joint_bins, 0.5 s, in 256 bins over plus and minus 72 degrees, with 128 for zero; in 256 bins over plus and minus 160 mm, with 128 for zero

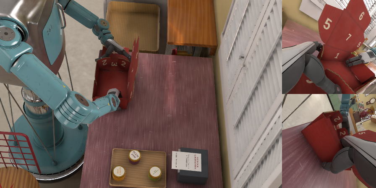R joints 75 33 -128 91 28 1 7, 399 -89 787, 33 12 -94, -15 99 8, 17, tips 15 33 123, 20 66 124, 4 64 124. L joints -7 23 -18 81 121 -41 -35, 349 107 816, -5 -96 -26, -100 5 0, 96, tips 15 36 106, 21 -131 106, 4 -130 108. Torso joints 380. Base. Camera 513 -1057 2224, -1 59 -81, 99 11 6

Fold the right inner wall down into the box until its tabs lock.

128 128 128 128 128 128 128 3 128 128 128 128 128 128 128 128 128 125 127 129 131 128 131 128 255 128 128 128 129 129 128 128 128 128 128 128 128 128
